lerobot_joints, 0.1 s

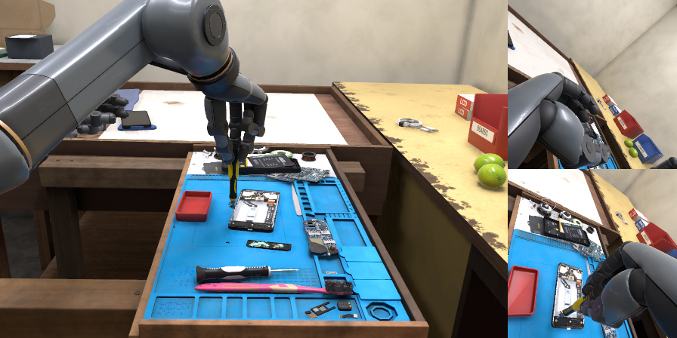R joints 48 38 -29 91 54 -71 5, 696 -132 128, 7 5 -100, 81 58 8, 3, tips 17 35 123, 24 57 124, 6 54 125, -14 43 56. L joints 121 15 -127 114 -145 100 60, 549 22 159, 89 -45 -2, -45 -89 -5, 43, tips 17 -17 124, 26 -76 125, 6 -76 125, -13 -40 67. Torso joints 496. Camera 451 -746 353, 39 85 -36, 91 -40 3
{"right_j1.pos": 47.7, "right_j2.pos": 37.6, "right_j3.pos": -28.6, "right_j4.pos": 90.6, "right_j5.pos": 54.1, "right_j6.pos": -71.1, "right_j7.pos": 4.6, "right_grip.pos": 4, "right_thumb_x.pos": 16.8, "right_thumb_y.pos": 35.2, "right_thumb_z.pos": 123.3, "right_index_x.pos": 24.4, "right_index_y.pos": 56.6, "right_index_z.pos": 124.5, "right_middle_x.pos": 5.6, "right_middle_y.pos": 53.7, "right_middle_z.pos": 124.6, "right_ring_x.pos": -13.6, "right_ring_y.pos": 43.4, "right_ring_z.pos": 56.0, "left_j1.pos": 121.3, "left_j2.pos": 14.5, "left_j3.pos": -126.8, "left_j4.pos": 113.9, "left_j5.pos": -145.1, "left_j6.pos": 100.3, "left_j7.pos": 59.8, "left_grip.pos": 45, "left_thumb_x.pos": 16.7, "left_thumb_y.pos": -16.9, "left_thumb_z.pos": 123.5, "left_index_x.pos": 26.2, "left_index_y.pos": -76.4, "left_index_z.pos": 125.0, "left_middle_x.pos": 5.6, "left_middle_y.pos": -76.2, "left_middle_z.pos": 124.8, "left_ring_x.pos": -13.1, "left_ring_y.pos": -40.3, "left_ring_z.pos": 66.7, "t1.pos": 495.8}

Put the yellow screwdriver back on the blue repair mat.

{"right_j1.pos": 47.7, "right_j2.pos": 37.7, "right_j3.pos": -28.6, "right_j4.pos": 90.4, "right_j5.pos": 54.3, "right_j6.pos": -70.9, "right_j7.pos": 4.3, "right_grip.pos": 0, "right_thumb_x.pos": 18.0, "right_thumb_y.pos": 46.1, "right_thumb_z.pos": 120.1, "right_index_x.pos": 24.3, "right_index_y.pos": 49.5, "right_index_z.pos": 121.9, "right_middle_x.pos": 5.6, "right_middle_y.pos": 48.6, "right_middle_z.pos": 122.7, "right_ring_x.pos": -13.5, "right_ring_y.pos": 43.5, "right_ring_z.pos": 55.9, "left_j1.pos": 121.3, "left_j2.pos": 14.5, "left_j3.pos": -126.8, "left_j4.pos": 113.9, "left_j5.pos": -145.1, "left_j6.pos": 100.3, "left_j7.pos": 59.8, "left_grip.pos": 45, "left_thumb_x.pos": 16.8, "left_thumb_y.pos": -17.0, "left_thumb_z.pos": 123.6, "left_index_x.pos": 26.1, "left_index_y.pos": -76.5, "left_index_z.pos": 124.9, "left_middle_x.pos": 5.6, "left_middle_y.pos": -76.4, "left_middle_z.pos": 124.8, "left_ring_x.pos": -13.2, "left_ring_y.pos": -40.4, "left_ring_z.pos": 66.3, "t1.pos": 495.8}
